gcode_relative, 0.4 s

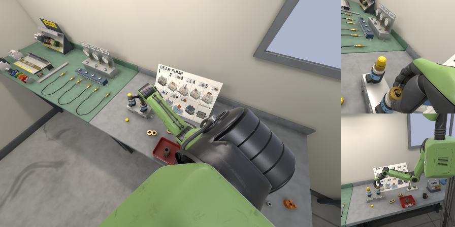R 581 -249 1029, 9 15 -98, 86 -50 0, 24, tips 13 27 124, 24 66 125, 7 66 125, -10 43 56. Head -43 58. Camera 101 -48 1658, 39 -36 -84, -68 -73 0

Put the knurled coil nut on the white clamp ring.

G91 G1 X-1.5 Y-0.8 Z-0.4 A9.1 B-5.5 C-11.2 S32.2
M100 (thumb) -1.3 -13.3 2.0
M100 (index) 0.8 8.9 1.1
M100 (middle) 0.2 9.1 1.6
